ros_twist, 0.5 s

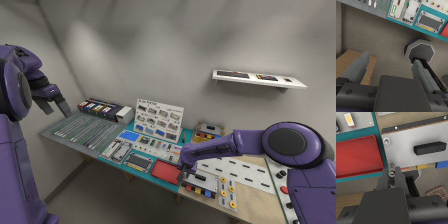R 442 -16 102, 0 0 -100, -14 -99 0, 15. L 416 569 468, 0 0 -100, 0 -100 0, 94. Base. Camera 135 19 765, 78 17 -60, 21 -98 0

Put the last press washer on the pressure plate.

right_twist: {linear: {x: 0.000, y: 0.001, z: -0.027}, angular: {x: 0.00, y: 0.00, z: -0.02}}
right_gripper: {position: 0.012}
left_twist: {linear: {x: 0.000, y: 0.000, z: 0.000}, angular: {x: 0.00, y: 0.00, z: 0.00}}
left_gripper: {position: 0.094}
cmd_vel: {linear: {x: 0.000, y: 0.000}, angular: {z: 0.000}}
